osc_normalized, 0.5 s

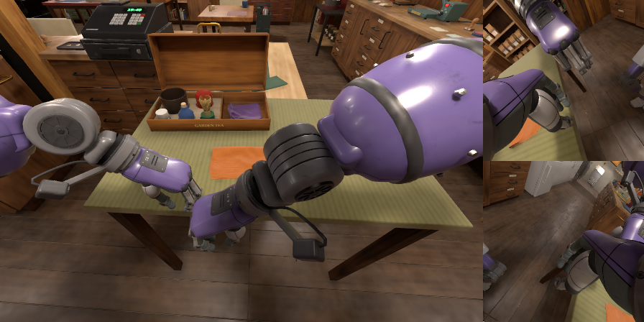R 301 48 88, 0 0 -100, -8 100 0, 18, tips 15 31 124, 24 63 125, 6 64 125, -10 40 66. L 373 144 88, 0 0 -100, -8 100 0, 18, tips 15 -30 125, 24 -63 126, 6 -63 126, -10 -40 66. Base. Head 3 48. Camera 185 4 438, 67 3 -74, 5 -100 0

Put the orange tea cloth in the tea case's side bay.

[0.000, 0.000, 0.000, 0.000, 0.000, 0.000, 0.62, 0.000, 0.000, 0.000, 0.000, 0.000, 0.000, 0.000, 0.000, 0.000, 0.000, 0.000, 0.000, 0.000, -0.001, -0.005, -0.002, -0.006, 0.000, 0.63, 0.000, 0.000, 0.000, 0.000, 0.000, 0.000, 0.000, 0.000, 0.000, 0.000, 0.000, 0.000, 0.221, -0.059, -0.022, 0.000, 0.000]
